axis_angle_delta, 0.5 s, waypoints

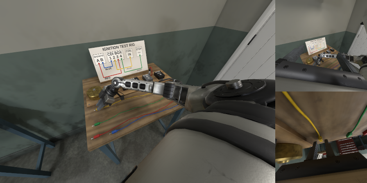R 520 -86 29, 20 69 -70, -96 28 0, 24. L 279 92 546, 60 -78 -18, -80 -58 -17, 110. Base. Head -40 45. Camera 102 -52 503, 54 -46 -71, -65 -76 0

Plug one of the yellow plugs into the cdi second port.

right position: 0.0 0.0 -1.2; rotation: -0.20 -0.41 -0.89 0.1
left position: 0.0 0.0 0.0
base: 0.0 0.0 0.0
